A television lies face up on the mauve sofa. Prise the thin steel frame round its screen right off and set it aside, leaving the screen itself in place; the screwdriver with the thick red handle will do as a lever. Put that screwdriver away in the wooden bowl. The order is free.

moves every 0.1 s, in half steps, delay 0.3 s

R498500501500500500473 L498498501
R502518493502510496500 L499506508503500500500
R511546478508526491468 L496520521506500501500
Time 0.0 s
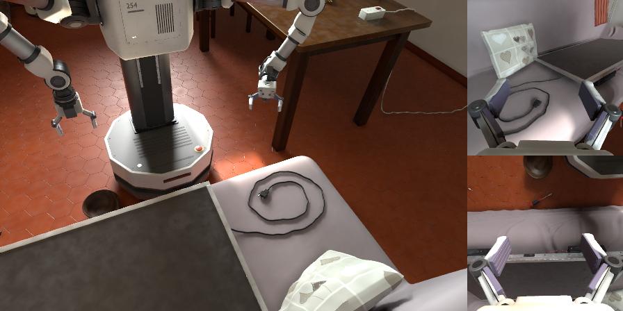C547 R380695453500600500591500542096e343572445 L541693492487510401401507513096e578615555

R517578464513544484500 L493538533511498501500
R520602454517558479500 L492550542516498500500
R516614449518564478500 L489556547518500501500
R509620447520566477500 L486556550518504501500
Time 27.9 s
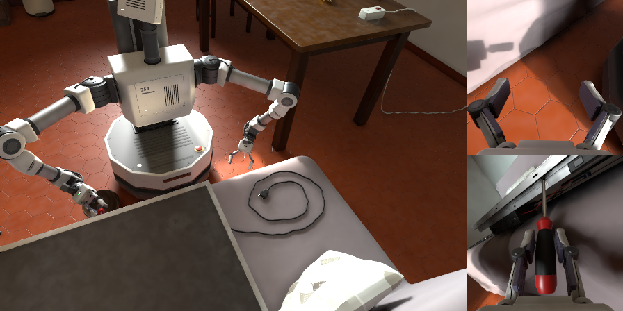C547 R390766420575488435447548430030e322701440 L527819527471553420406500534096e576721555

R489500522
R475508536500502503500
R462518545499504508500
R444540552497508518500
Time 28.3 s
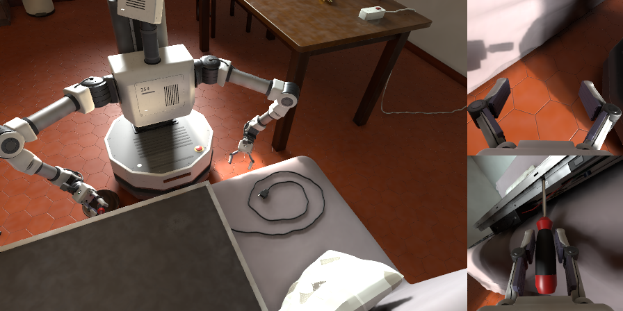C547 R390766422575488435447548430030e321701441 L527819527471553420406500534096e576721555

R430560553494510528500
R427580556494508538500
R432592562496502544500
R442600569499492547500
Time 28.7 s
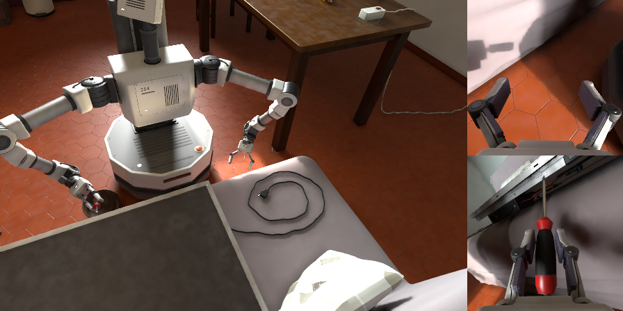C547 R381772431573493432440542432030e309706450 L527819527471553420406500534096e576721555

R450604575500482548500
R463604578500474548500
R469604586503466549500
R475602591505460545500
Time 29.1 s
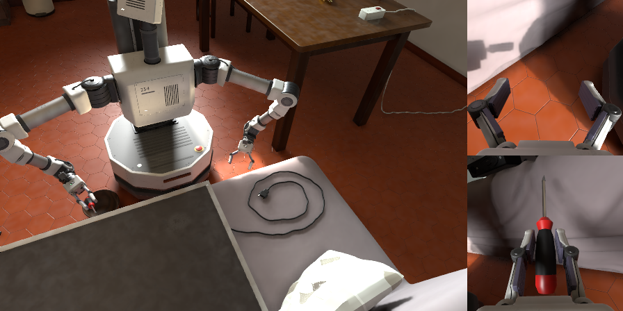C547 R367790443573512432431521430030e302712458 L527819527471553420406500534096e576721555

R480598597505456539500
R487592597508454532500
R491582594508454527500
R496560575508464519500
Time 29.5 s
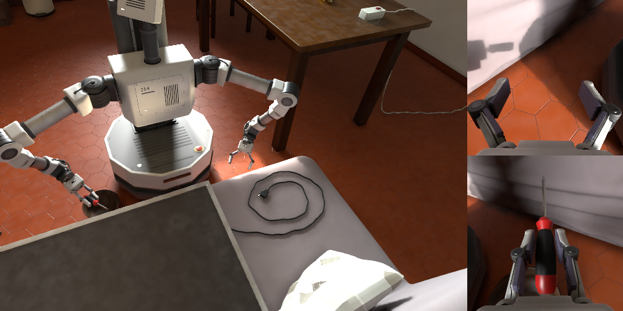C547 R361810461579536450446502416030e306720454 L527819527471553420406500534096e576721555

R498540552506474513500
R500520526
R500508510
hold
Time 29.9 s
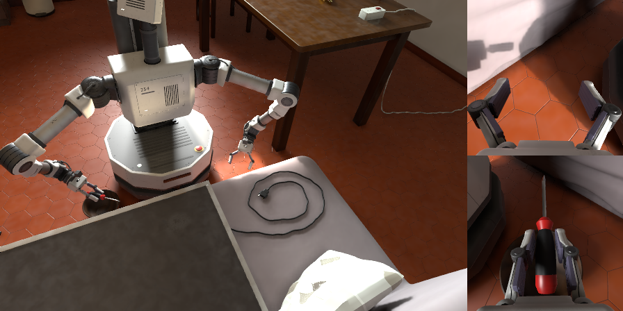C547 R359825477582551474470499405030e316731449 L527819527471553420406500534096e576721555

hold
hold
R499514498
R496532498
R496552498
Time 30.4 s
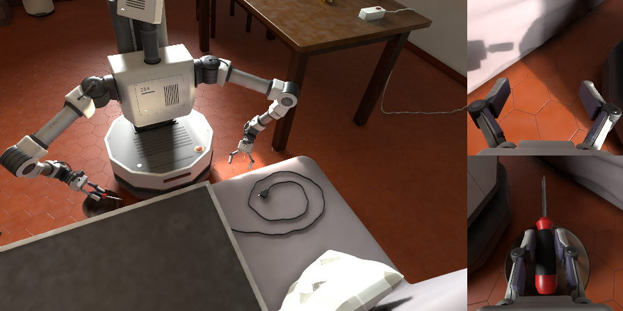C547 R359826479582552478474500403030e318733448 L527819527471553420406500534096e576721555

R496560498
R499556498498500501500
R500544500
R500536500
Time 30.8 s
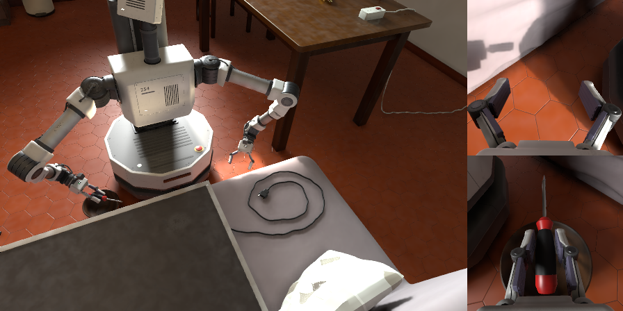C547 R358832479582552478474500403030e324740447 L527819527471553420406500534096e576721555

R500532500
R500524500
R500518500
hold
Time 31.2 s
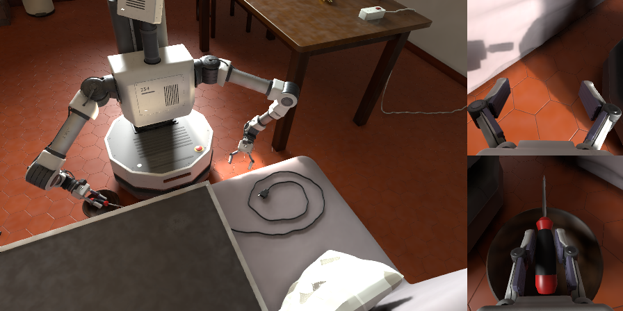C547 R358842479582552478474499403030e333752448 L527819527471553420406500534096e576721555

hold
hold
hold
hold
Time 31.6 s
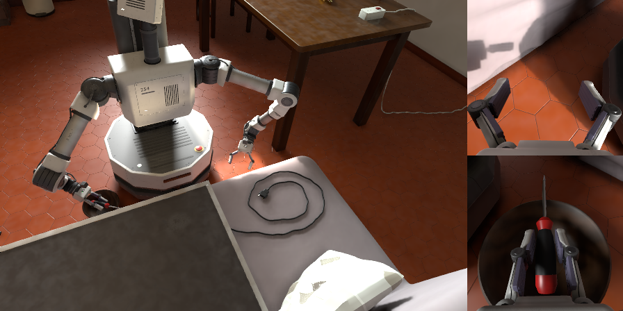C547 R358846479582552478474499403030e336756449 L527819527471553420406500534096e576721555

R500500500500500500510
R500500500500500500506
hold
hold
R498498501500500500506
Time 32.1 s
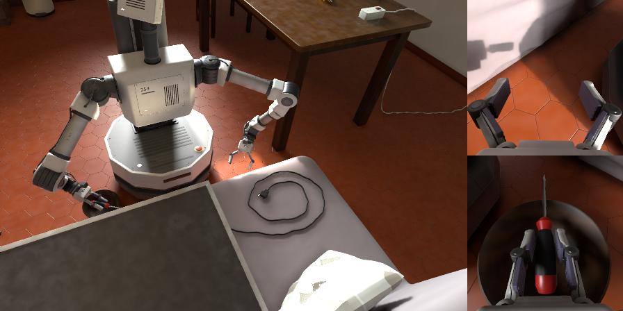C547 R358846479582553478474499403036e336756449 L527819527471553420406500534096e576721555

hold
hold
hold
R499498498500500500509
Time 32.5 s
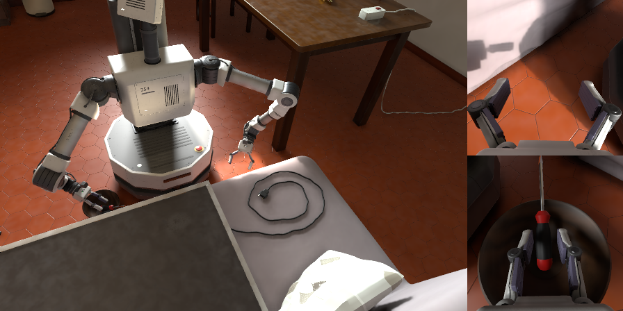C547 R358846479582553478474499403041e336756449 L527819527471553420406500534096e576721555

R497494500
R496484501
R490468503
R484452505500500500510
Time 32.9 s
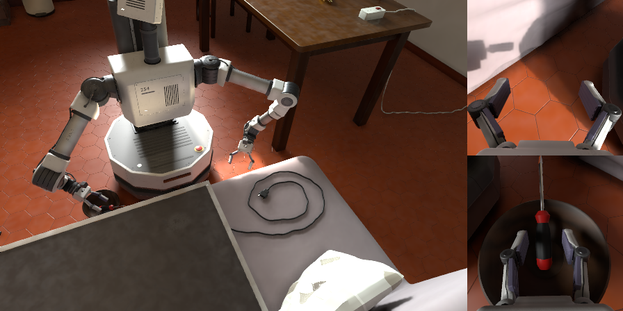C547 R358846479582553478474499403051e336756449 L527819527471553420406500534096e576721555

R481436505
R479424506500500500518
R477412506
R475406507500498497515
